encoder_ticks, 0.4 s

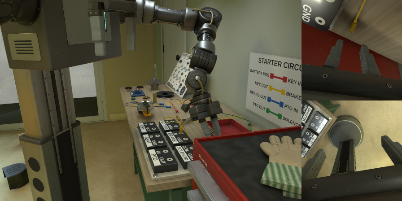R joints 140 26 -115 141 -54 27 -156, 344 -177 420, 0 0 -100, 0 -100 0, 110. L joints 81 29 -124 110 -29 -37 -59, 505 140 89, 40 -26 -88, 55 84 0, 34. Torso joints 875. Base. Camera 630 -616 454, -42 86 -29, 90 42 -3
3644,2345,738,3656,1431,2358,273,110,2975,2380,635,3296,1713,1628,1378,34,875,0,0,2048

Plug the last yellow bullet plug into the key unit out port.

3643,2344,738,3656,1431,2356,273,110,2917,2381,622,3234,1824,1637,1253,34,876,0,0,2048
